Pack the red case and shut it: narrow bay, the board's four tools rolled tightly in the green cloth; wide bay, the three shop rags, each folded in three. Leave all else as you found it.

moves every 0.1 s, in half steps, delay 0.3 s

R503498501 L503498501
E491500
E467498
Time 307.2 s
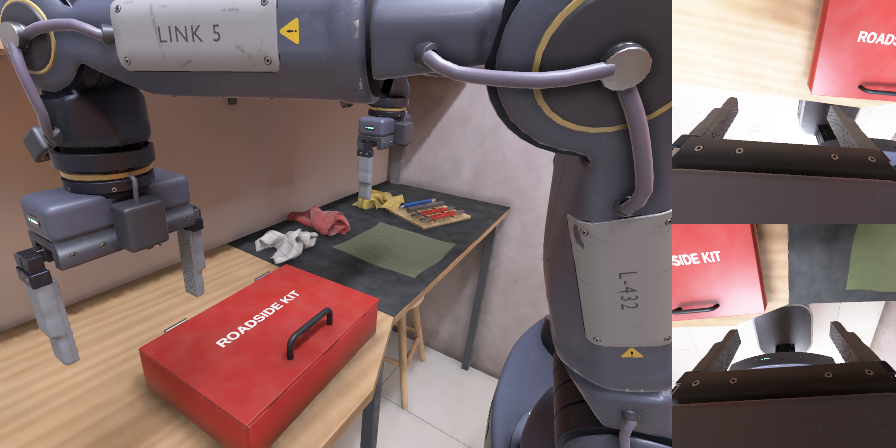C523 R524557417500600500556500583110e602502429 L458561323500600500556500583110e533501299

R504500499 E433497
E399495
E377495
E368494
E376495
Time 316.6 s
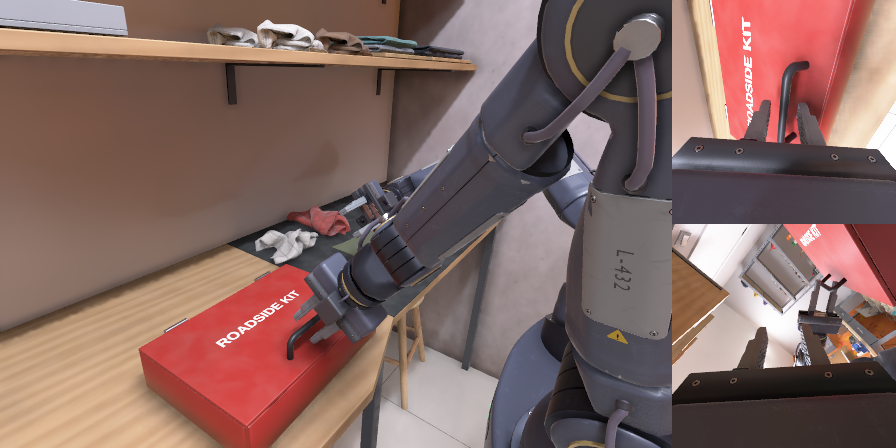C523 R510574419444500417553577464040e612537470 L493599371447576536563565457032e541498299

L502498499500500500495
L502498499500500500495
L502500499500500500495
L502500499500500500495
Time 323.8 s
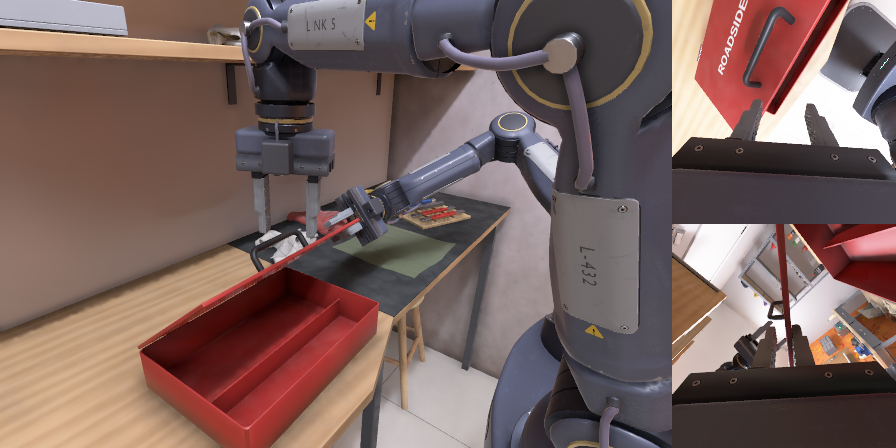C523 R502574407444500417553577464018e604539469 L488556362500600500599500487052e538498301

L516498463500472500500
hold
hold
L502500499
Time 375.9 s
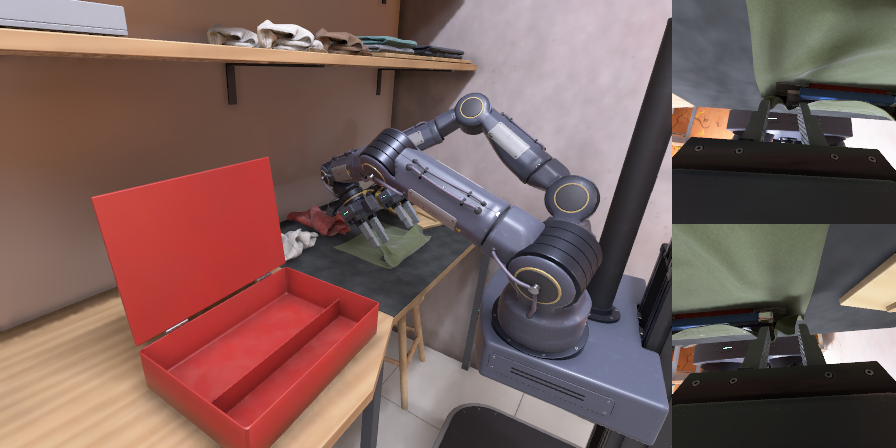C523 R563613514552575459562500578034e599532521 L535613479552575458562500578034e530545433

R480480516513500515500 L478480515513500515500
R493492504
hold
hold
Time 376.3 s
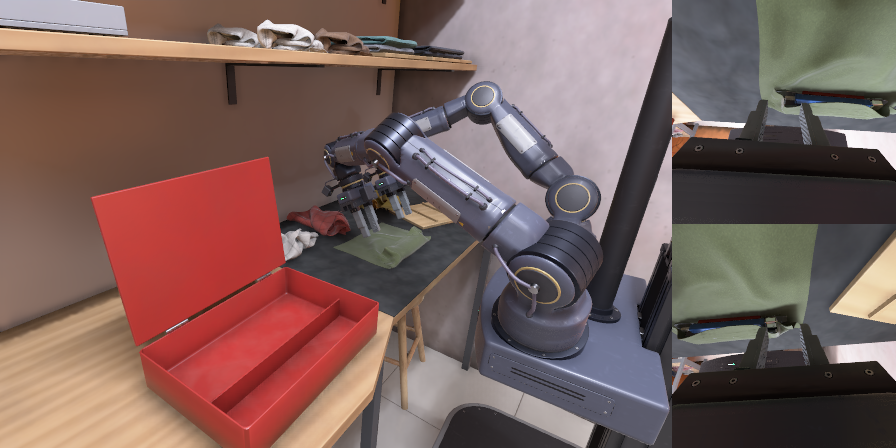C523 R557607519538588470562500578038e604525518 L528607484538588470562500578038e531538430

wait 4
R502500496
hold
hold
hold
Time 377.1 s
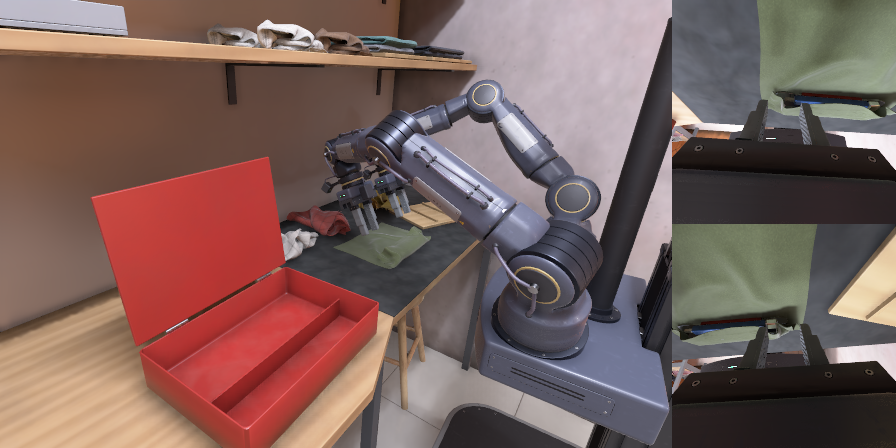C523 R556607520537588471562500578038e604524518 L528607484537588471562500578038e532537429

R485510517506500508500 L481512511506500508500
R470524535513500515503 L461526521513500515503
R462532545515500519500 L450534526516500520500
R464530543515500519500 L452532525515500519500
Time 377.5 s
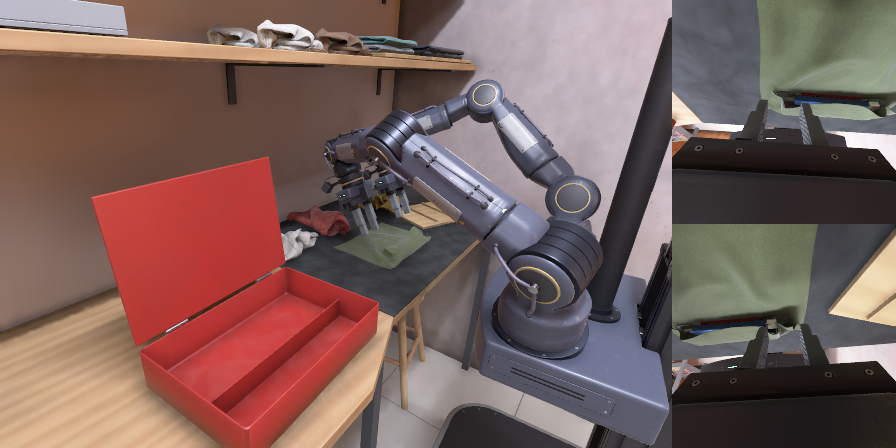C523 R556608520536588471562500578038e604524518 L528607484537588471562500578038e532537429

R464530543515500519500 L455530526515500519500
R465528541515500519500 L460528522513500515500
R474526529512500514500 L468526517511500512500
R483524518507500507500 L476524511507500510500
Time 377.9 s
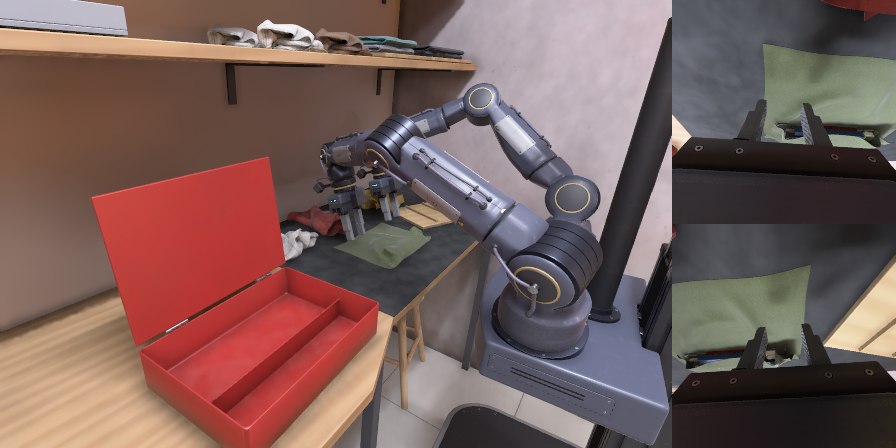C523 R549614529524595480562500578041e603526519 L518614490525595481562500578041e531539430

R491522508 L487522506
R497520502501500502500 L495520503
R499516498 L498516501
R501512497 L500510500
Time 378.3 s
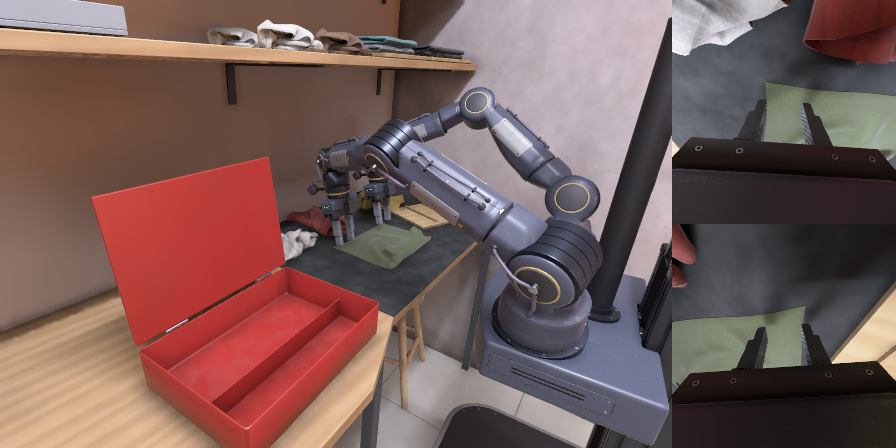C523 R543620535517598487562500578041e601528520 L511620494517598486562500578041e531541431

hold
L501504497
hold
hold
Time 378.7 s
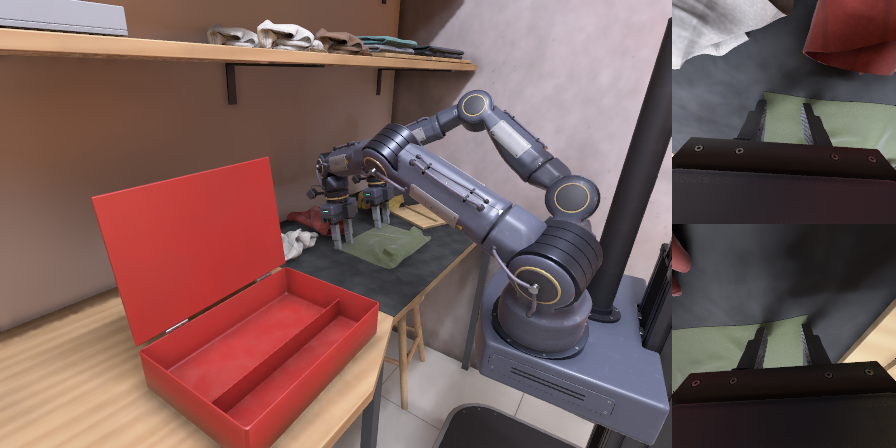C523 R543623535516598487562500578041e600530520 L511623494516598487562500578041e530543433

R501504497500500500496 L502502499500498500496
R499504496 L503502501
R498504494 L504502502
R496504493 L507502503500500500496
R497504492500500500496 L507502503500500500496
R497504492 L507502503500500500496
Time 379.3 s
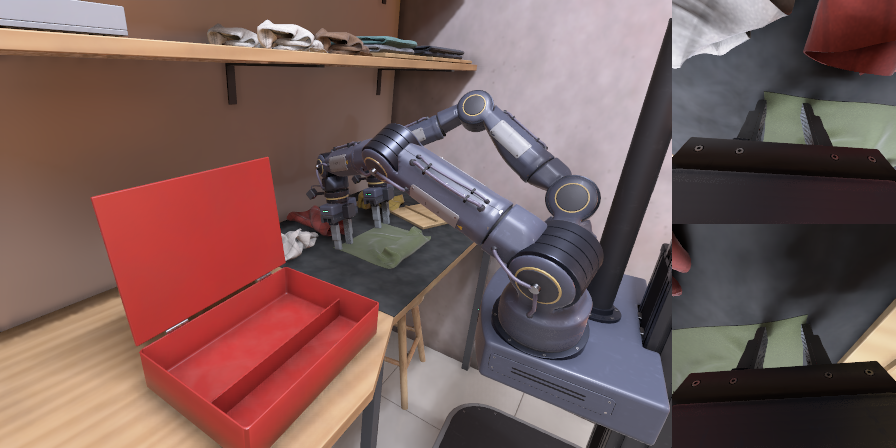C523 R543623535516598487562500578041e600530520 L511623494517598487562500579041e530543433

R497504492500500500496 L507502503500500500496
R496504491 L507502503500502500496
R497504492500500500496 L507502503500502500496
R496504491 L507502503502500499496
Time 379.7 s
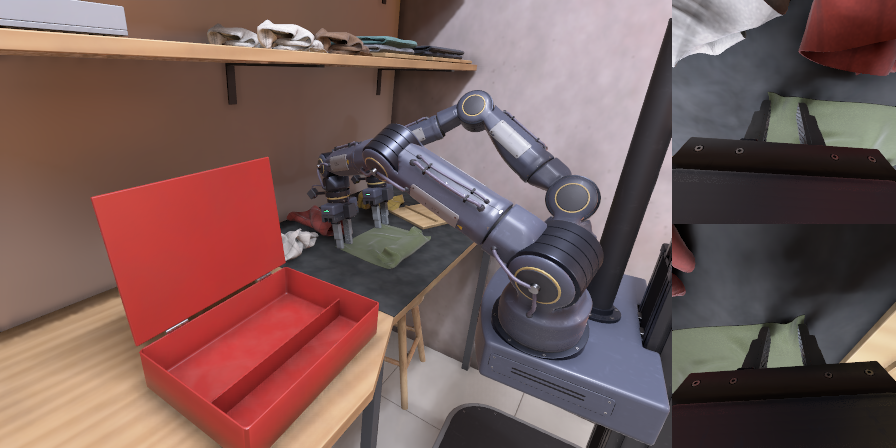C523 R542623534516598487562500578033e600530520 L512623495516598487562500579031e531543433

R496504491500500500496 L508502504502500499496
R495504489 L509502506500500500496
R496504491500500500496 L508502504500500500496
L507502503500500500496
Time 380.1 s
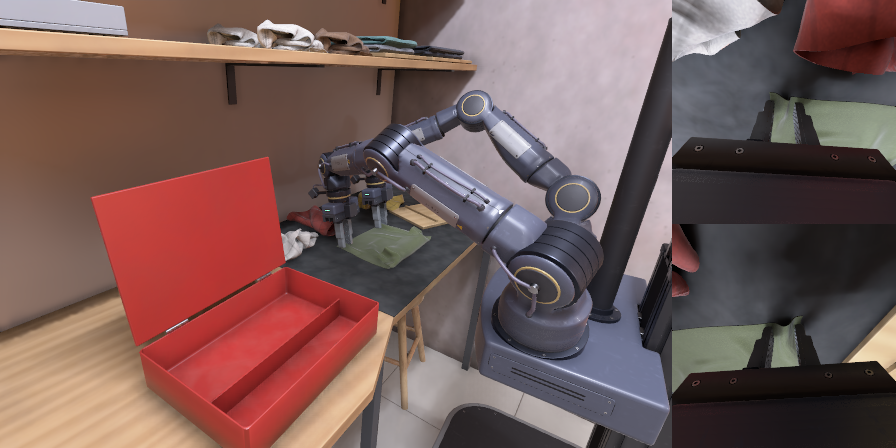C523 R542623534516598487562500578025e599530520 L512623496516598487562500578023e531543434

R498504494498500501496 L504502499499500498496
L504502499499500498496
R501504497500500500496 L503502498500500500496
L503502498500500500497
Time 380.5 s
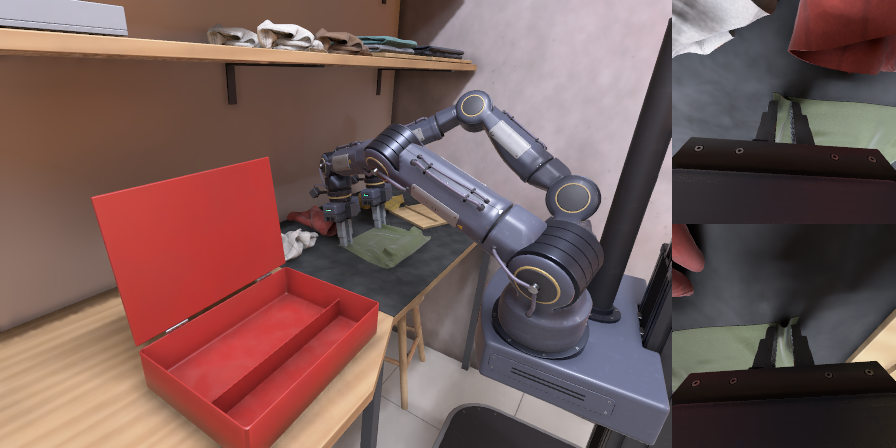C523 R541623533516598488562499578017e599530519 L513623497516598487562500579015e532544434

R502504499500500500497
L503502498500500500497
R504504499500500500497
hold
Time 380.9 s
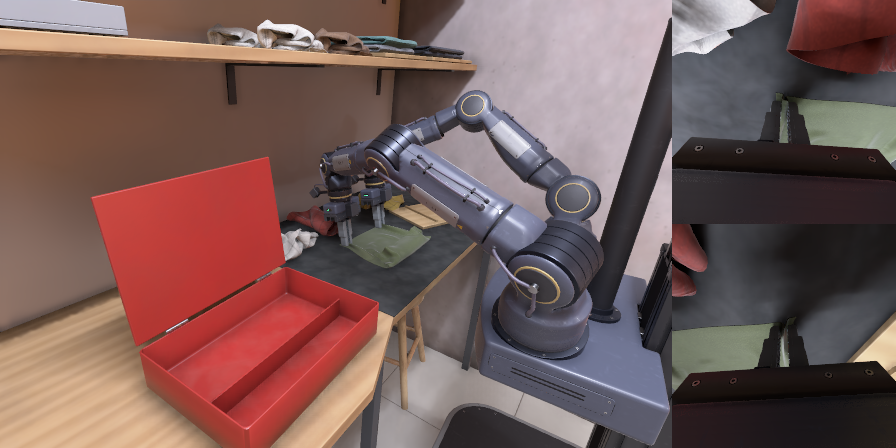C523 R541623532516598487562500578009e599530519 L513623497516598487562500579008e532544434

hold
R502504499499500498505
hold
R505500497502500499500 L502498496
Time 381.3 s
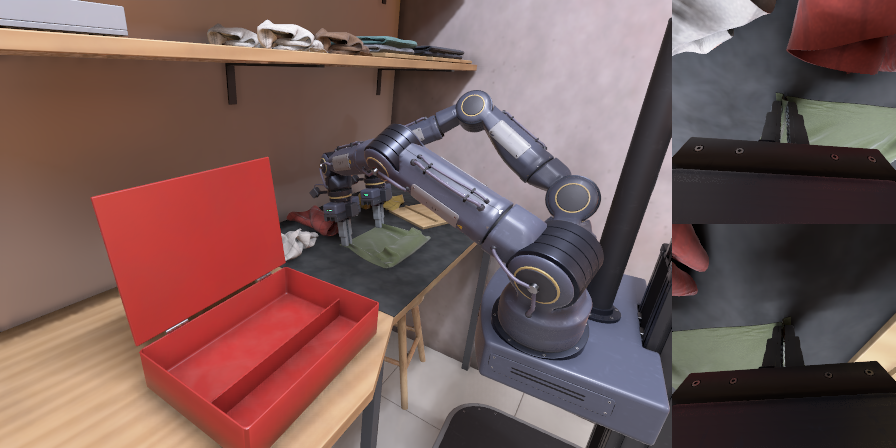C523 R540623532515598487562500578002e599530519 L513623497516598487562500579007e532543434

R510490493503498501500 L506490494
R513478491504498502500 L507478493502500503500
R512464492504500507500 L508464494506500506500
R512454492506500508500 L507454493507500507500
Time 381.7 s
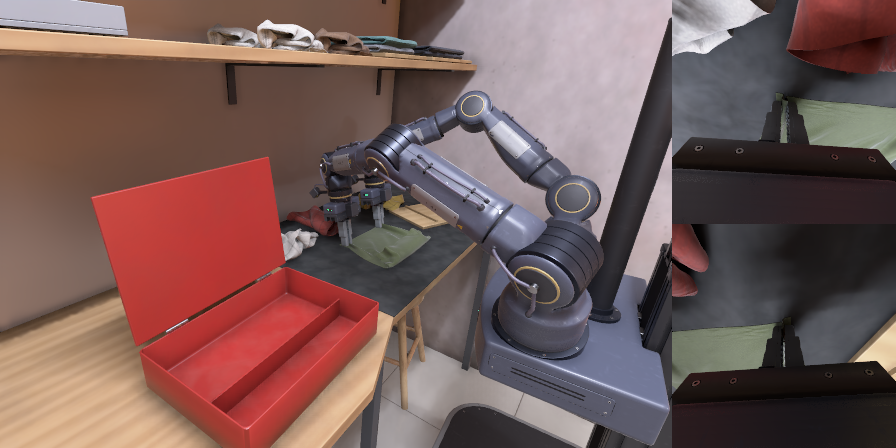C523 R541623532516598487562500578003e599530519 L513623497516598487562500579006e532543434

R511448491506500508500 L511450491506500508500
R515444487508500509500 L514444486507500510500
R522446483508500509500 L523444480507500510500
R529446475509500511500 L529444475509500511500e514444452
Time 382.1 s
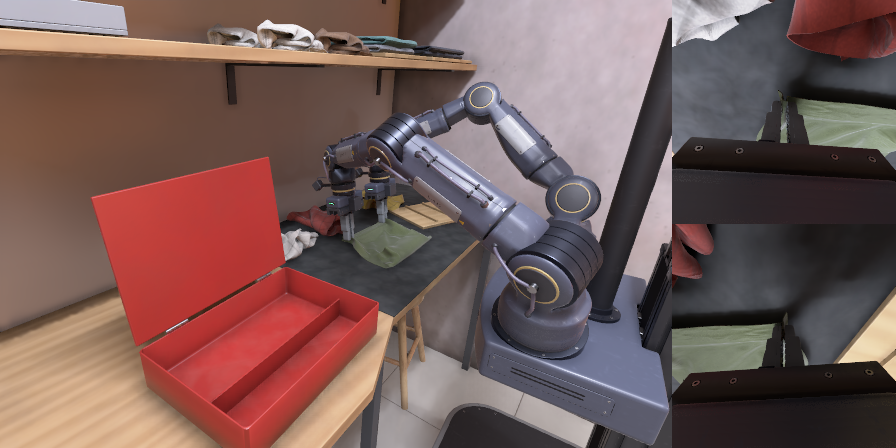C523 R543617531512599490562500578003e604524517 L514617496513599490562500579006e533537431

R533448473509500511500 L533448473509500511500
R536450471509500511500 L535452469508500512500
R541454468509500511500 L541454468508500512500
R546462464508500512500 L545462463509500511500
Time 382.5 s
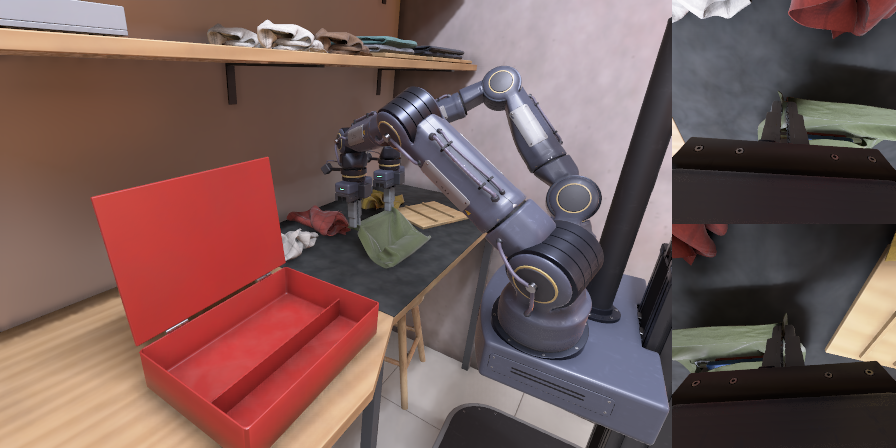C523 R547605527505600496562500578003e613513513 L519605493505600496562500579006e536525422

R548466460508500512500 L548468460509500511500
R553474460509500511500 L550474459508502512500
R553482460509500511500 L551482458508502512505
R553490457509500511500 L553488457509500511500
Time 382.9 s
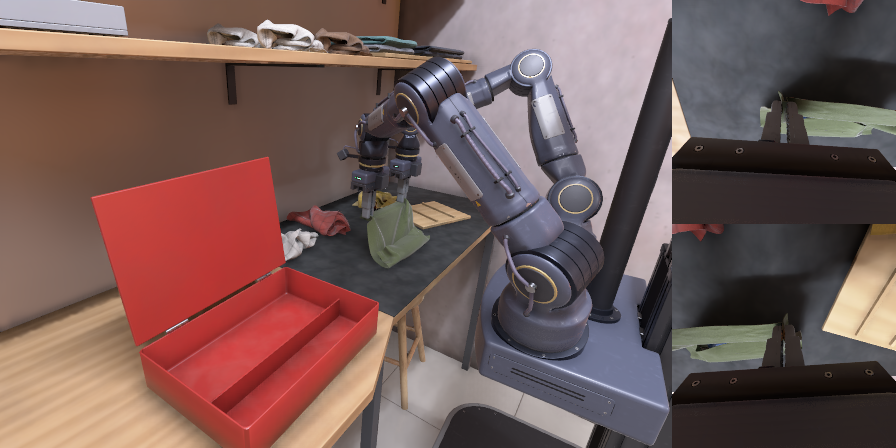C523 R554597522498600502562500578003e627504507 L526597487498600501562500579006e542513411

R555496456509500511500 L555496456511500512500
R553504457509500511500 L553504457511500512500
R551512458509500513500 L551514458509500513500
R546520462509500513500 L546520462508498512500
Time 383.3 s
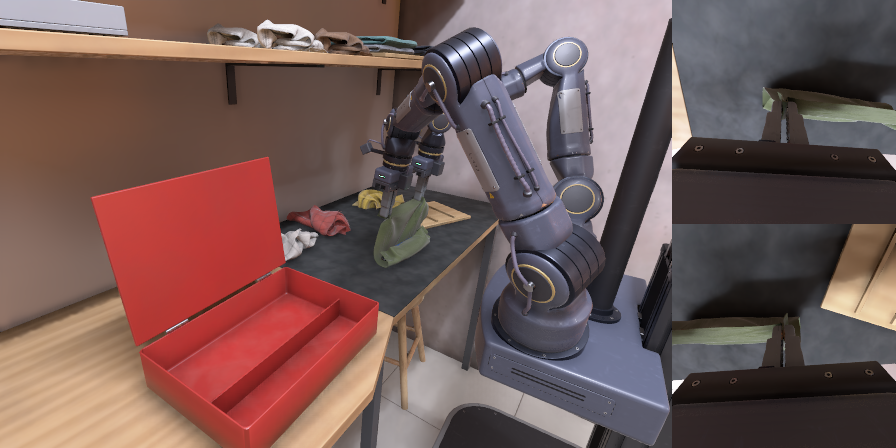C523 R566592512488599509562500578003e642498500 L538592478489599509562500578006e550504400

R544526465509500513500 L544528465509500511500
R539532469509500511500 L539532469511500512500
R534536472509500511500 L534536472511500512500
R530538477509500511500 L528538477508500512500
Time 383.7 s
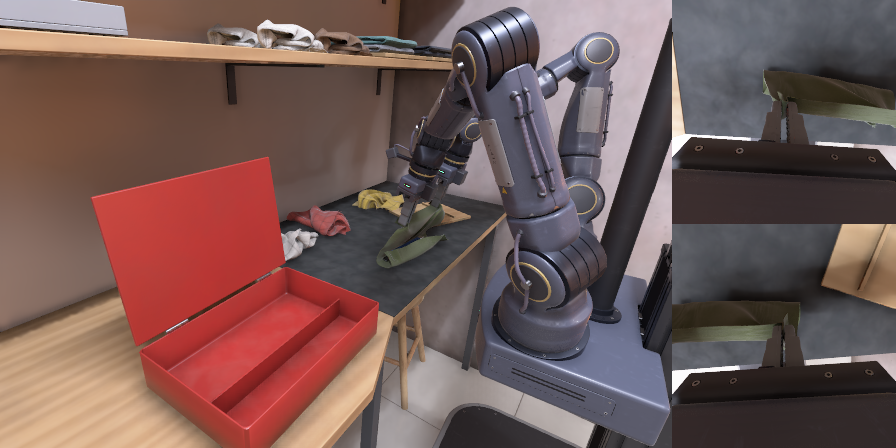C523 R576595504479596516562500578003e654496494 L548595470479597516562500579006e557499393

R525540480509500511500 L524540479507500510500
R519536485507500510500 L520536484508500509500
R515532487506500508500 L515532487507500507500e507502524
R511522491504500507500 L511522491504500507500e502502521
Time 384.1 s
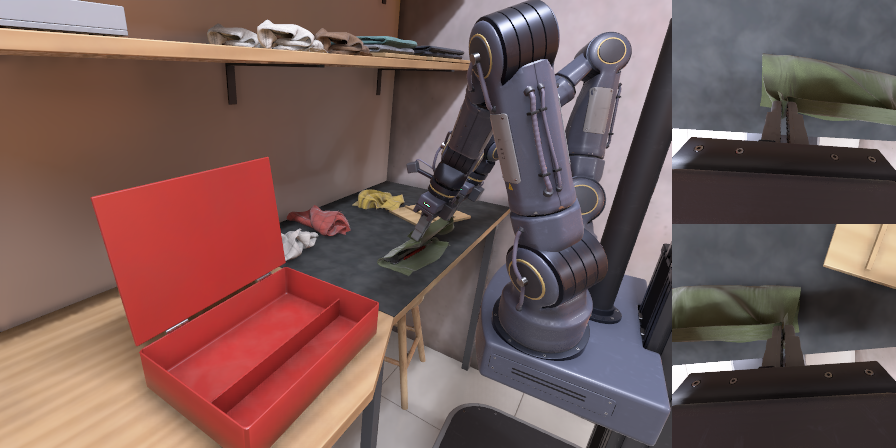C523 R583602498471593523562500578003e658496493 L555603464471593523562500578006e562497392

R504512495 L506512494
hold
hold
R502498499
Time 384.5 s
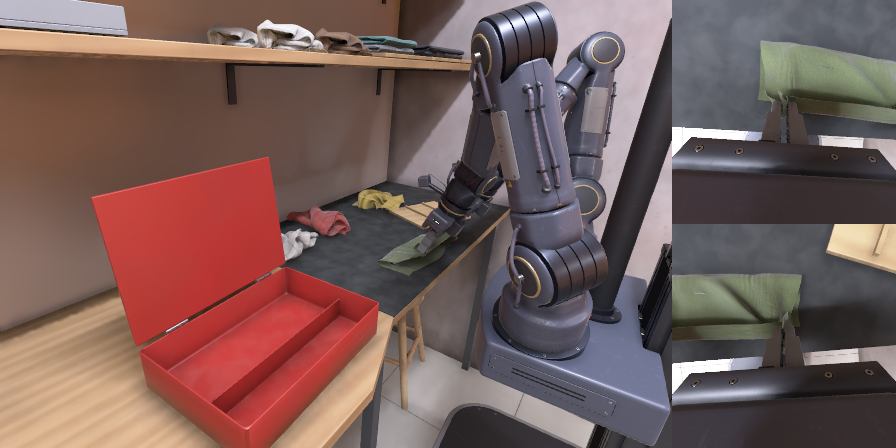C523 R586609496466590527562500579003e654496494 L558609462467590527562500578006e564497397

R498496504498500497500 L495496503498500497500
R485490513491500487500 L482490512491500489500
R473480521487502480500 L473480521485500481500
R468468524484500480500 L468468524485500478500
